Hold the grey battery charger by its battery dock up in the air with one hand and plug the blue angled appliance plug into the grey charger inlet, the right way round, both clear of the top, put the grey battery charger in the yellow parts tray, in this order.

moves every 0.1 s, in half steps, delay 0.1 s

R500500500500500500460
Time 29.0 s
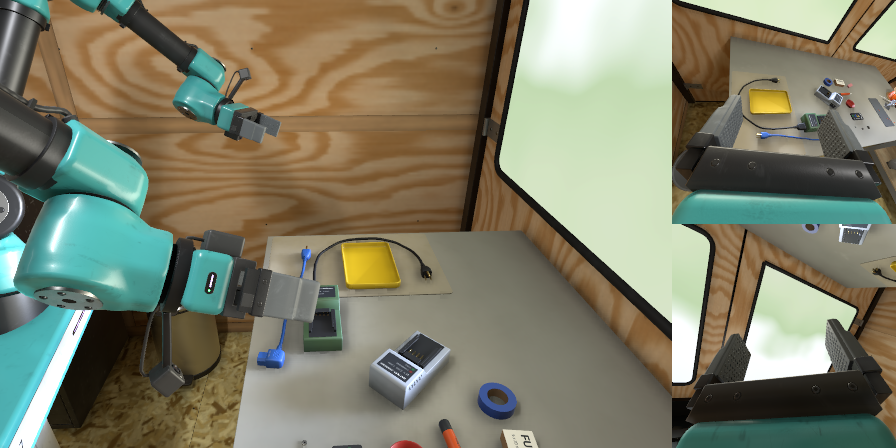C528 R492570339588540526456547576094 L464571496592532477480486403094

R501500502500500500460 L502502499
R501502502498498501462 L503502496501502502500
R503504510496494500500 L508508485502508504500
R505510520492490502500 L518518469504516509500
R511516530484484504500 L533532450505528515500
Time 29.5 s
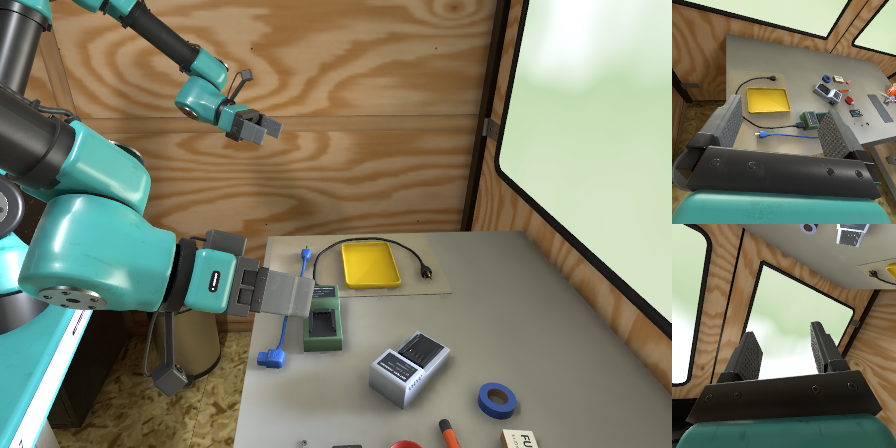C528 R492571341587541527453549574056 L465573494590534473476486404094

R512522539479478504500 L543542434507538519500
R511524539479476504500 L552552421512544523500
R508518530484480504500 L554552415516546523500
R505512520490488503500 L555554413518548522500
R503504510496494502500 L552554416519548520500
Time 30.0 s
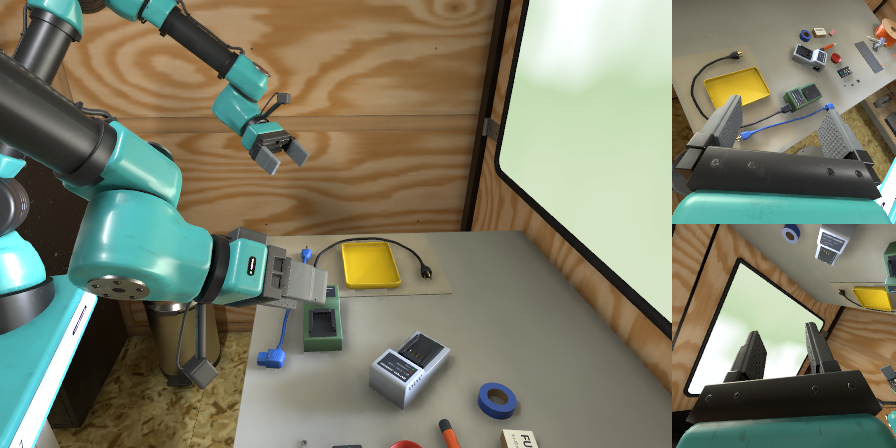C528 R495576350579550535440558555050 L480587472562556445440488421094

R502502504498496501500 L552554416521548519500
L554556415524548517500
L553554418525548514500
L553552422523548511500
L555554421525548510500
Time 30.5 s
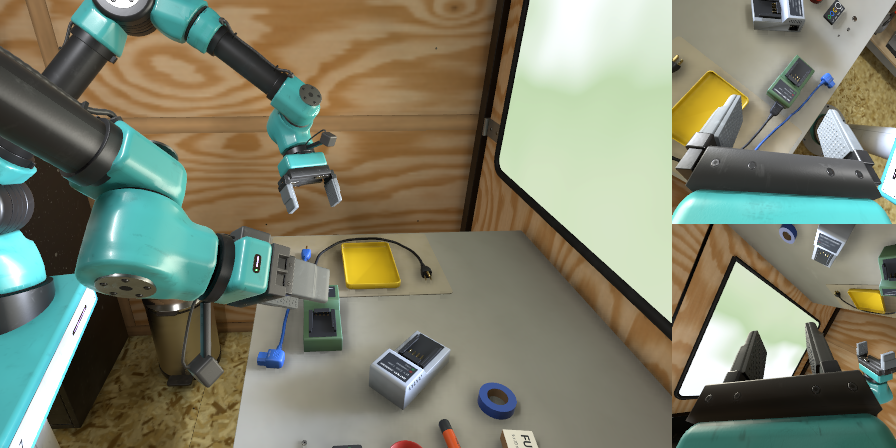C528 R495576351579550536438558553050 L493600451528574439414490450094

L553554422528546506500
L553552422529548504500
L555550426528548502500
L558554422527548500500
L557552425527546496500
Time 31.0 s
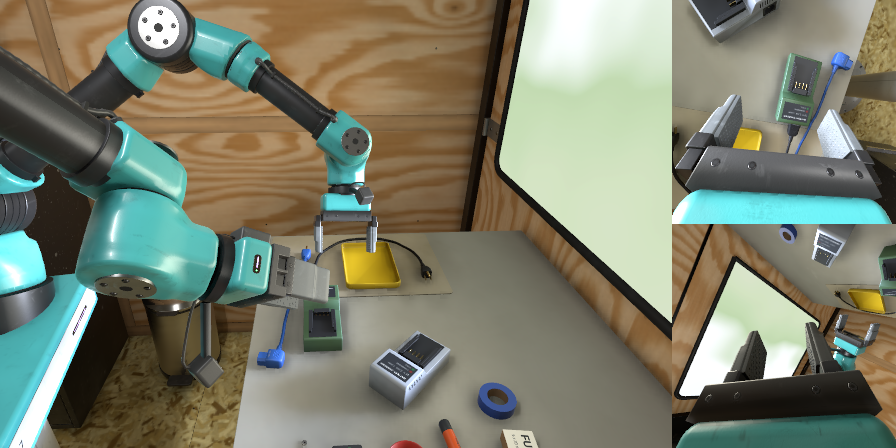C528 R495576351579550536439558553050 L508615430498589454401493492094

L558552427526546494500
L560554423527548491500
L561552425525548488500
L561550425524548486500
L561550425522548485500
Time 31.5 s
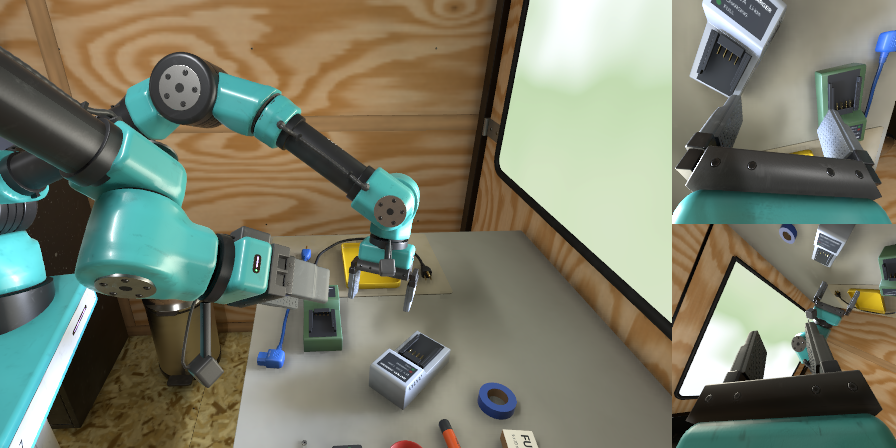C528 R495576351579550536439558553050 L525629409490598481407497535094

L560550428519546484500
L551542441517538485500
L540532454513530487500
L526518471506518490500
L513510487502508495500
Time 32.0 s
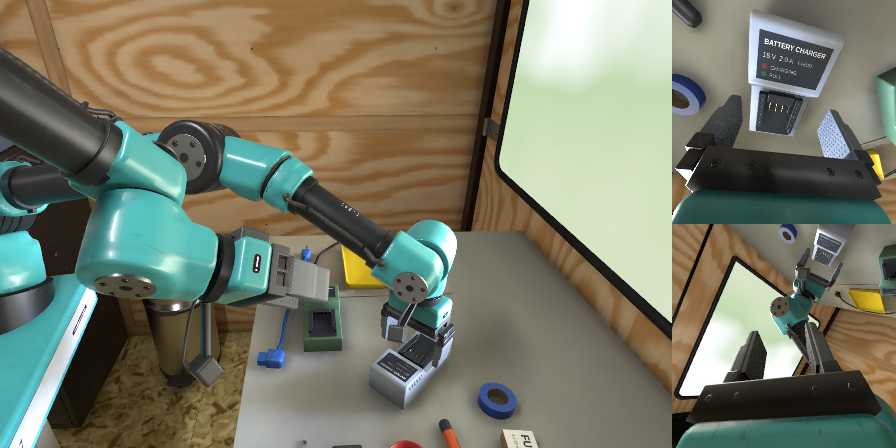C528 R495576351579550536438558553050 L538640393499600500425499566094

L504504496
hold
L500500500500500500500
L501500502
hold
hold
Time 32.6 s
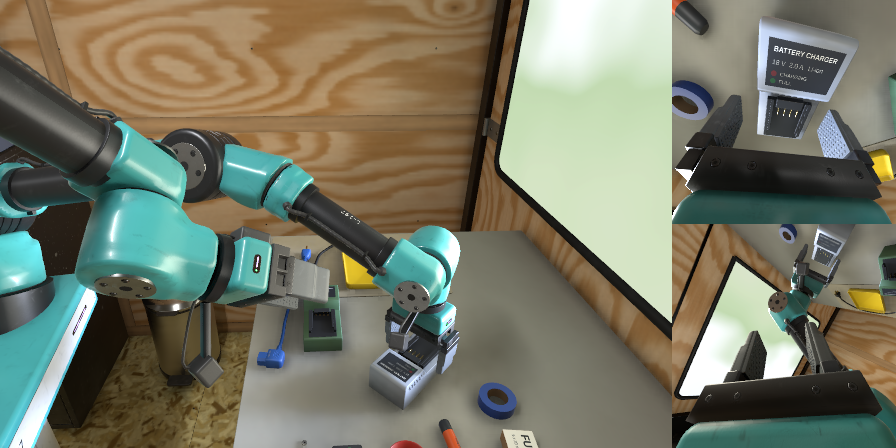C528 R495576351579550536438558553050 L539641392500600500426500567094

hold
L498504501
L497514504
L498526505
L496534506
L497538504
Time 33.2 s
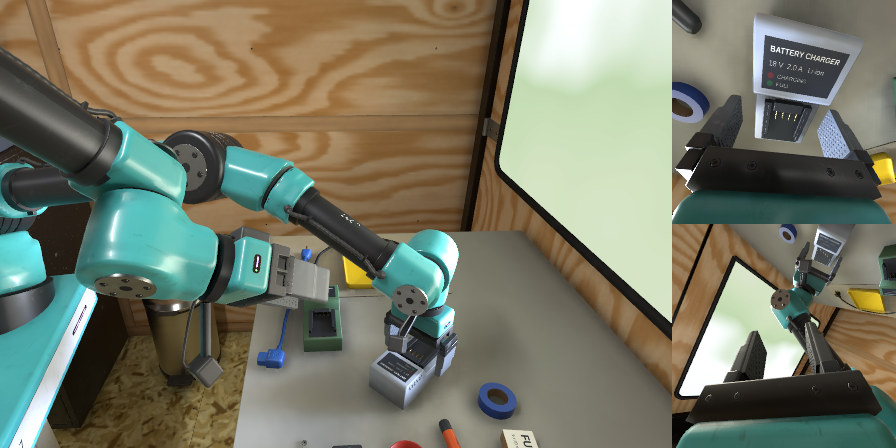C528 R495576351579550536438558553050 L539644393500600500426500567094

L499536503
L500530500
L500520500
L500512500
L500504500
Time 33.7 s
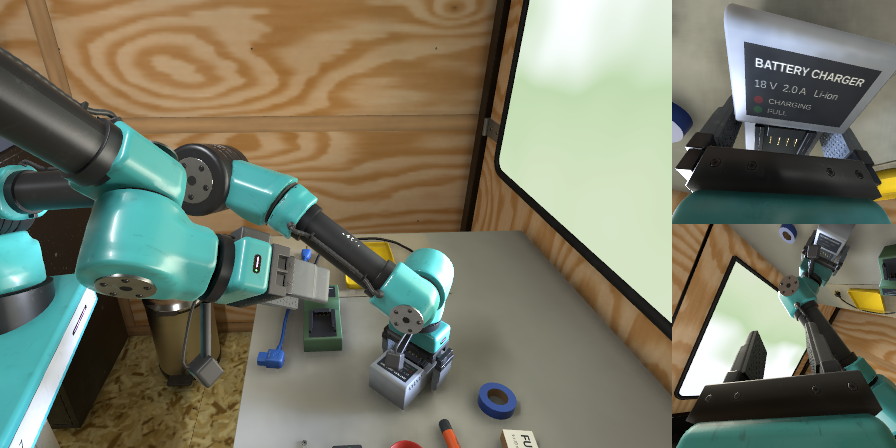C528 R495576351579550536438558553050 L538652393500600500426500567094

hold
L500500500500502500460
L500500500500502500460
L500500500500500500460
L500500500500500500460
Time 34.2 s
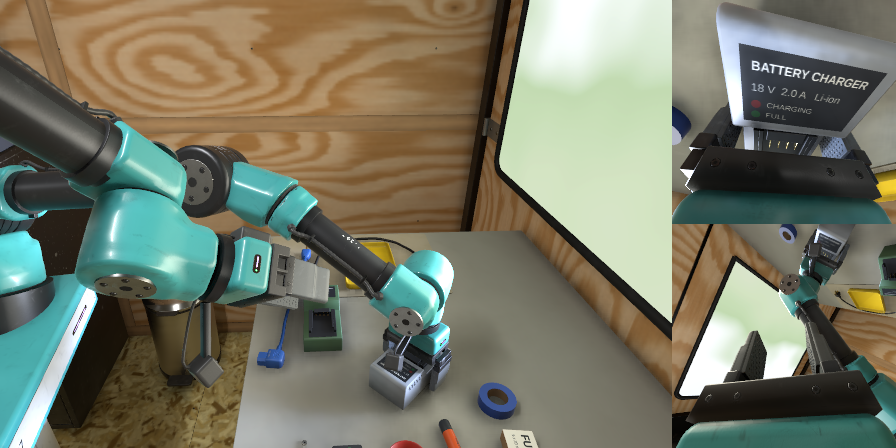C528 R495576351579550536438558553050 L538653393500600500427500568086

L500498500500500500460
L500500500500500500490
L500500500500500500490
L500500500500500500490
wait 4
L500496500
L500492500
L500478500
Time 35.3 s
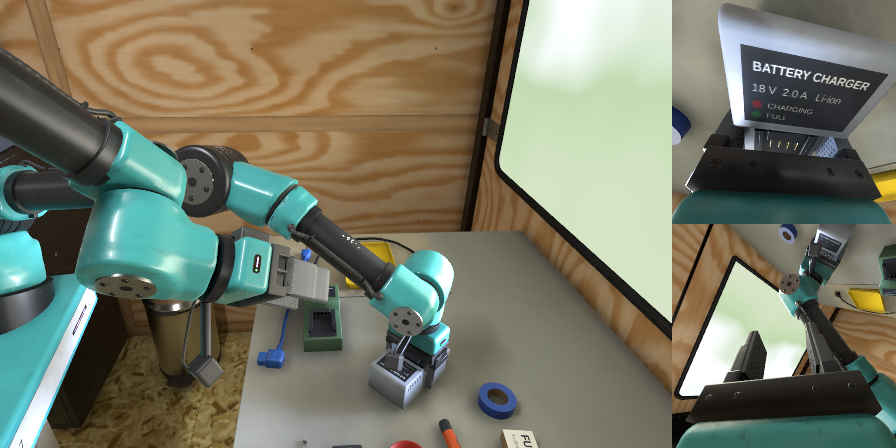C528 R495576351579550536438558553050 L538653393500600500427500568075

L500462500
L499444503500502500500
L494430510501506502500
L483430524502514504500
L473444540504524504500
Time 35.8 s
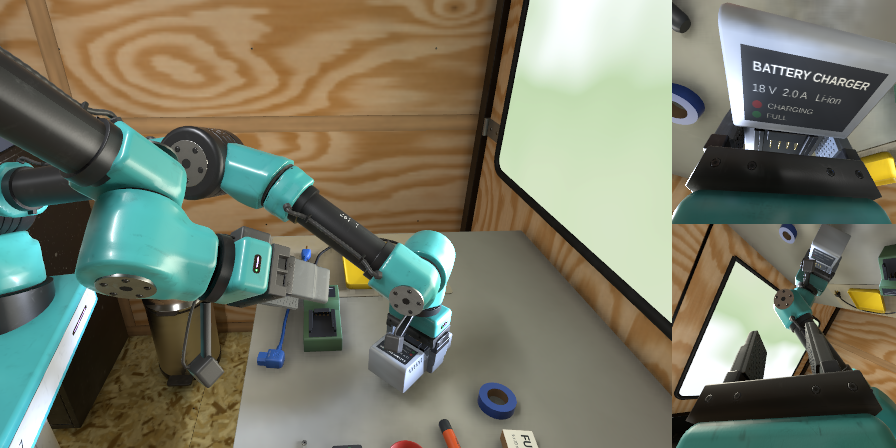C528 R495576351579550536438558553050 L538642394500600501428499570075

R501500502 L460456560507534505500
R504502507497496499500 L451466571508542507500
R510506520489488496500 L448472575509546509500
R514514533480480496500 L446476576511550508500
R518528549474468497500 L447480573512550505500
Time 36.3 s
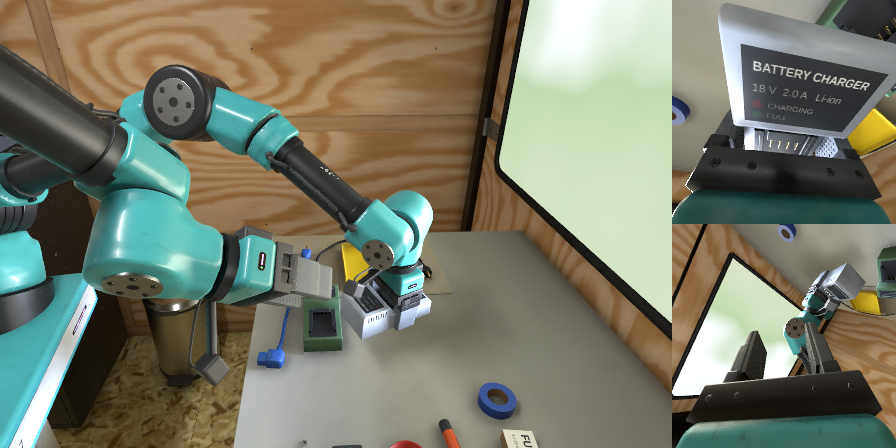C528 R496577353578551538437561548050 L526631410496600508456491589075

R520540564471460501500 L448478570512550505500
R509558567474460515500 L450480565512548505500
R493572566478460529500 L451480564513550503500
R475580557484464539500 L452482557513550500500
R460580546486466547500 L454482552513548500500
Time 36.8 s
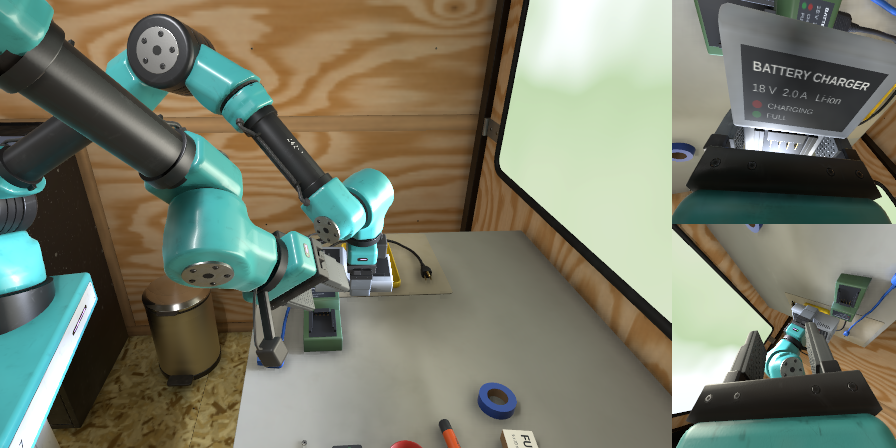C528 R499590369556567548421560508050 L512626429500598521503480598075

R452578544487466551500 L455484545513550498500
R451572540486464549500 L457486539513548498500
R452566539486458543500 L459488534512548496500
R456562537487450538500 L460488531511550495500
R462554532488446530500 L461490524511548495500
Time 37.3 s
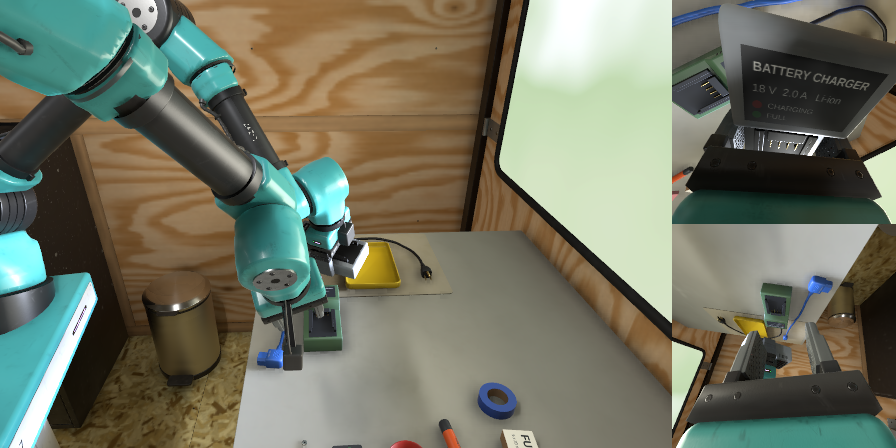C528 R487611382504588548406520471050 L500622441514595529547467582075

R468550529490444525500 L462490519511548495500
R473546527495440521500 L465492515508550494500
R478542524496440515500 L465494511507548492500
R483542524499438512500 L466494508506546490500
R487540524503440510500 L471494505505542491500
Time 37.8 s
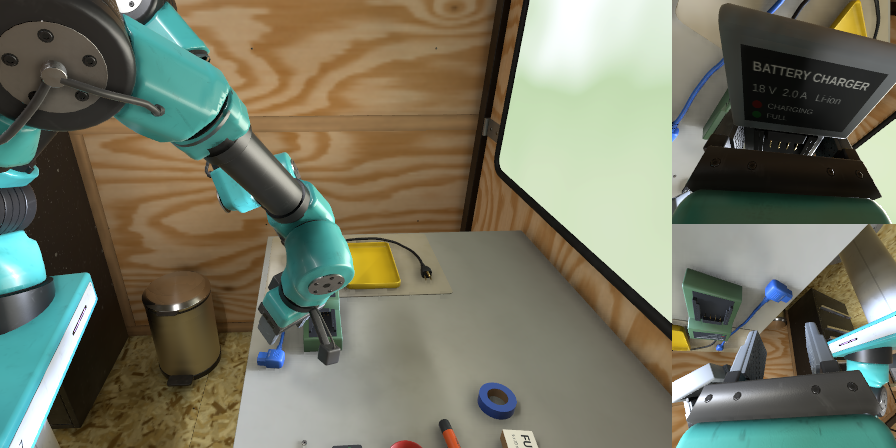C528 R478624390462587531434497425050 L490620446534590526576457549075

R491540522504440509500 L478496504504534494500
R495536521508444507500 L484496504502522495500
R498532519507454505500 L492498502501512497500
R500524513504466504500 L496496502502506499500
R499514507504480503500
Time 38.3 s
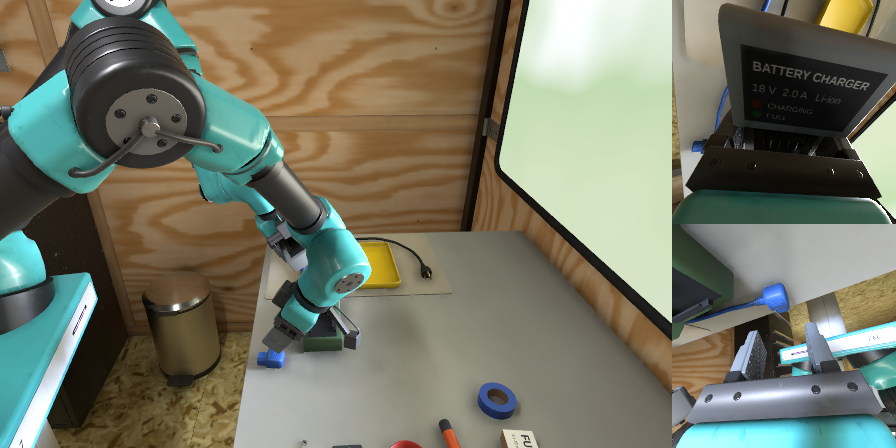C528 R476635396445583509482499402050 L484619447545587518584451526075

R499506503503492501500
hold
hold
hold
R500502500
R498508501
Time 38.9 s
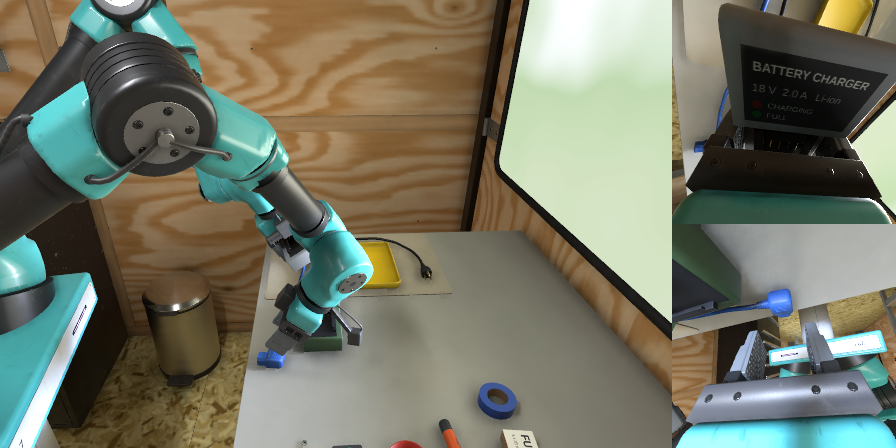C528 R476637397443582505492500400050 L484619447546587518584451525075

R498520501
R498530501
R500536500
R500540500
R499536498
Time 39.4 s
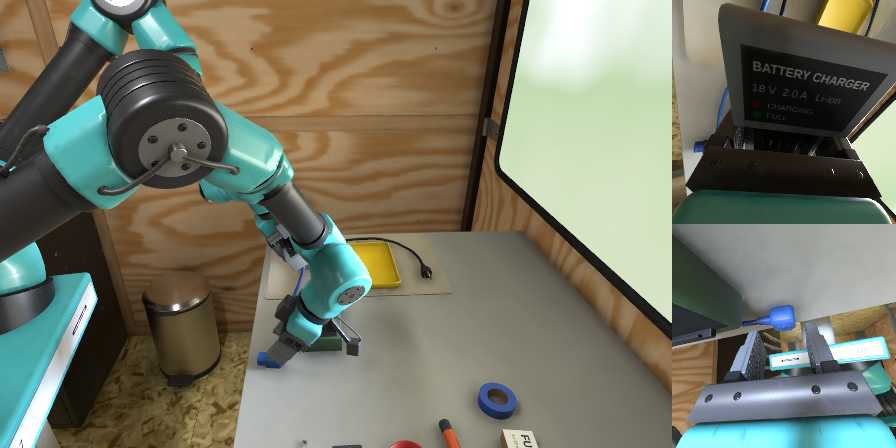C528 R476644397443582505492500400050 L484619447546587518584451525075

R499526498
R500516500
R501508502
hold
hold
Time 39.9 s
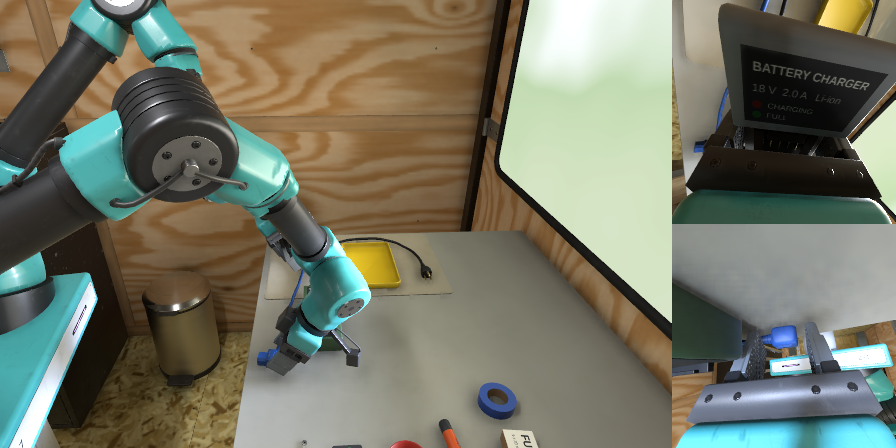C528 R476649397443582505492500400050 L484619447546587518584451525075

R500500500500500500460
R500500500500500500460
R500500500500500500460
R500500500500500500460
hold
hold
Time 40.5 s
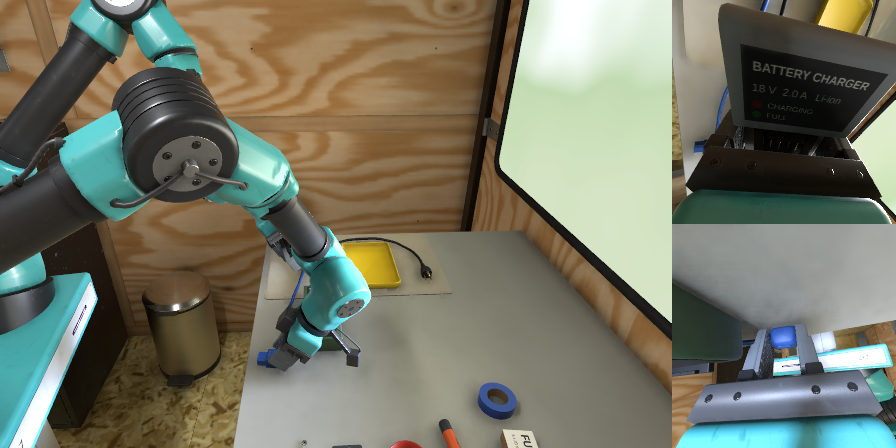C528 R476649397443582505492500400029 L484619447546587518584451525075

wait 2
R499498498
R499492498
R500478500
R501464502
R500444500
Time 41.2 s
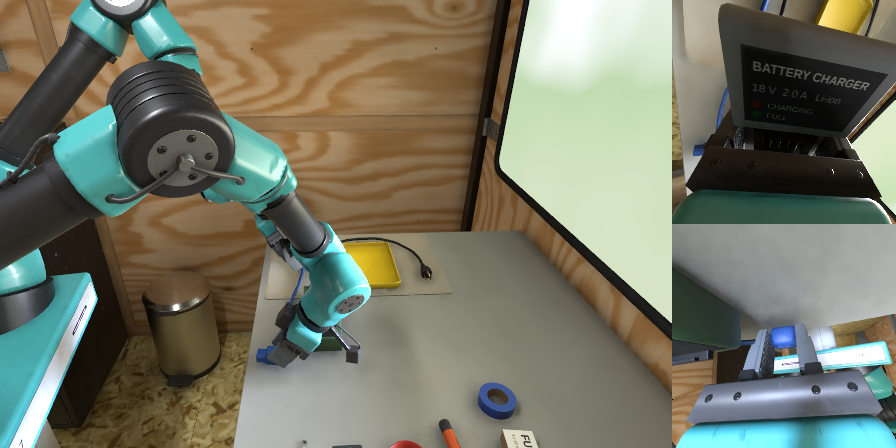C528 R476646397443582505492500400028 L484619447546587518584451525075

R500428500
R502418499
R504418496500498500500
R515422486498496496500
R528430475499494494500
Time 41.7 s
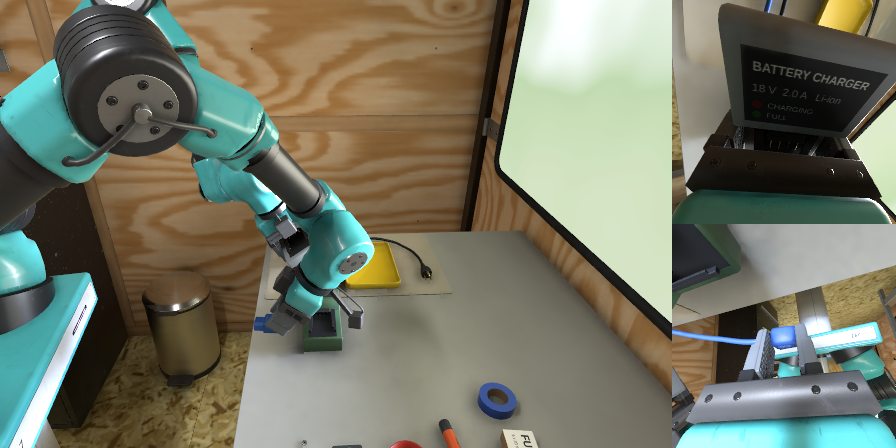C528 R477625396444583505493500400028 L484619447546587518584451525075

R547438463501490488500
R565446459502486481500
R575450476504484476500
R573456504503482474500
R567460540505480473500 L496498497
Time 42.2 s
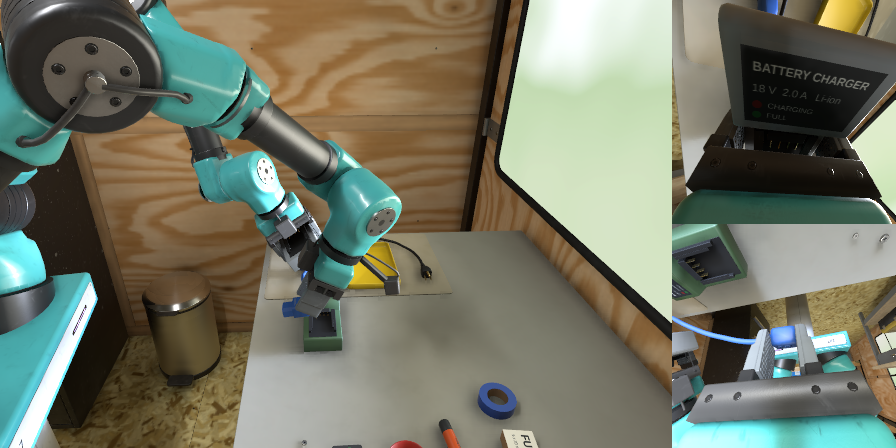C528 R493609388457590500504502400028 L484619447546587518584451525075

R553468572505482475500 L492500493
R537478593504486480500 L479502479
R524484607505488484500 L469502464
R516488613506490486500 L464504446
R512490615505490487500 L470508435
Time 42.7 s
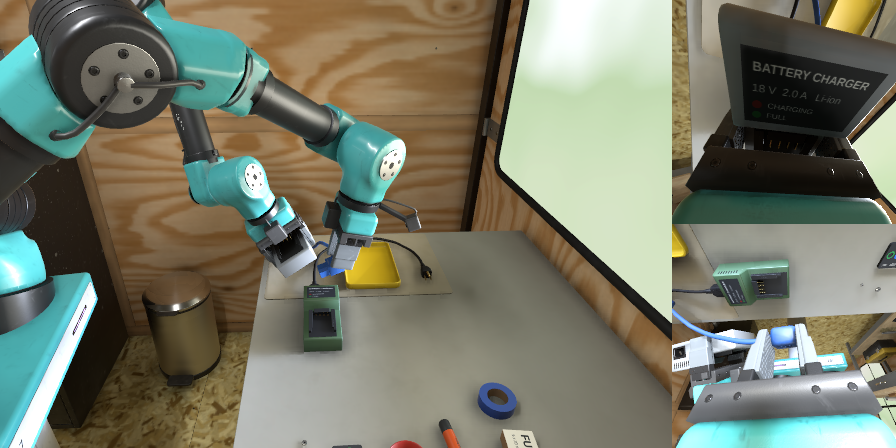C528 R504602410476597499519504402028 L479620441546587518584451525075

R508494615504492489500 L497508435500502500500
R505496614504492489500 L525504447
R501498605505492491500 L543498465
R496500591505494491500 L549490482
R487506560504496494500 L540488496
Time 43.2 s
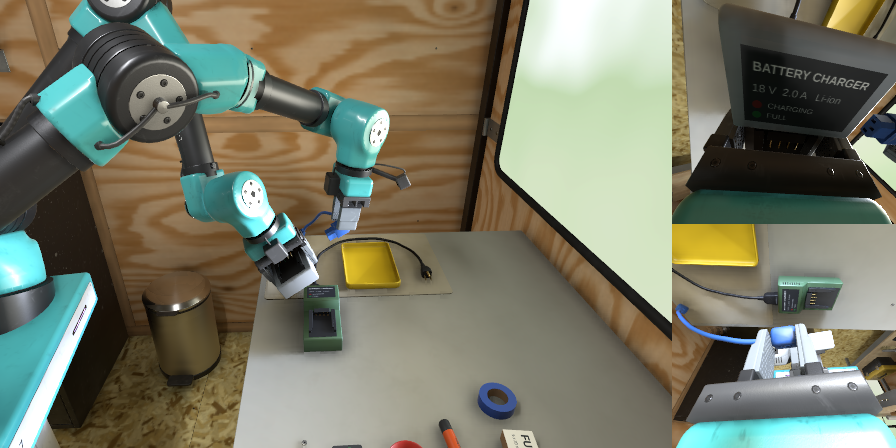C528 R506600440485599500527504404028 L483621427546587517584451524075

R480512537503498496500 L528486502
R480512514 L513490503
R483510502502500499500 L505494502
R487504497
R495502498
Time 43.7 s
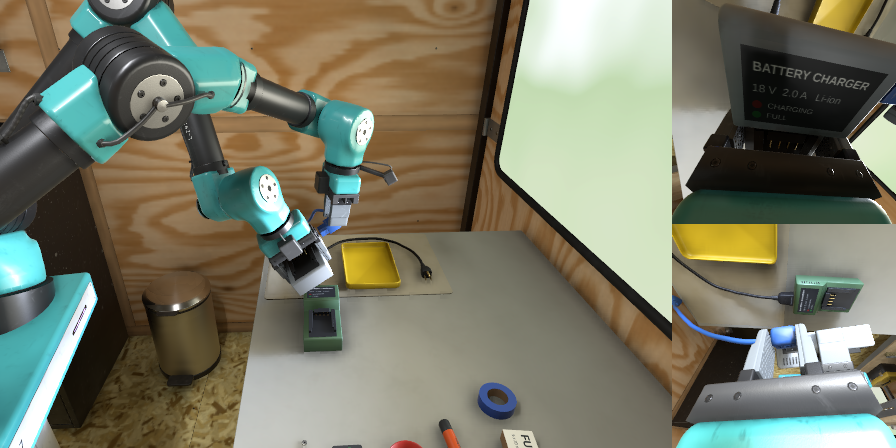C528 R501603447488599502529505404028 L489619428546587517584451524075

hold
hold
hold
hold
R498498496
R495498494503498501500
